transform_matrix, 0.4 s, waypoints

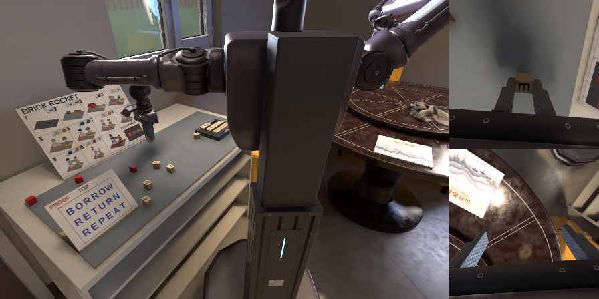R 398 -466 280, 0 0 -100, 0 100 0, 110. L 370 479 78, 0 0 -100, 64 77 0, 25. Base. Camera -552 161 582, 84 -2 -53, -3 -100 -1
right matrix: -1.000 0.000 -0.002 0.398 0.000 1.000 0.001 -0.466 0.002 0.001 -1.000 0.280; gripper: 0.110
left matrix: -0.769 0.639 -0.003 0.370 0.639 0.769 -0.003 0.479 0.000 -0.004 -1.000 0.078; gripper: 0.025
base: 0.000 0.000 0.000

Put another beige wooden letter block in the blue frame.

right matrix: -1.000 0.000 -0.002 0.399 0.000 1.000 0.003 -0.466 0.002 0.003 -1.000 0.279
left matrix: -0.786 0.618 -0.006 0.457 0.618 0.786 -0.005 0.358 0.001 -0.008 -1.000 0.086; gripper: 0.000
